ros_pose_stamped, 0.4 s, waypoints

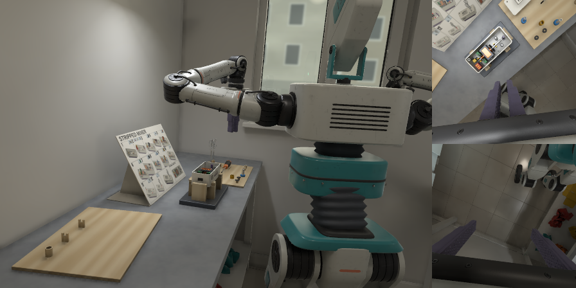R 318 -320 309, 0 0 -100, 0 100 0, 128. L 316 319 309, 1 0 -100, 65 -76 1, 15. Base. Camera -905 439 486, 98 -4 -20, -3 -100 6
right_pose: {position: {x: 0.3183, y: -0.3199, z: 0.3090}, orientation: {x: 0.001, y: 1.000, z: 0.000, w: 0.001}}
right_gripper: {position: 0.1280}
left_pose: {position: {x: 0.3158, y: 0.3194, z: 0.3086}, orientation: {x: 0.938, y: 0.347, z: 0.005, w: 0.001}}
left_gripper: {position: 0.0149}
base: {forward: 0.0000, left: 0.0000, turn_left: 0.000}

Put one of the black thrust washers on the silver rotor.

right_pose: {position: {x: 0.3193, y: -0.3201, z: 0.3085}, orientation: {x: 0.001, y: 1.000, z: 0.000, w: 0.000}}
left_pose: {position: {x: 0.3169, y: 0.3192, z: 0.3082}, orientation: {x: 0.938, y: 0.347, z: 0.003, w: 0.000}}
base: {forward: 0.1078, left: -0.0015, turn_left: -0.029}
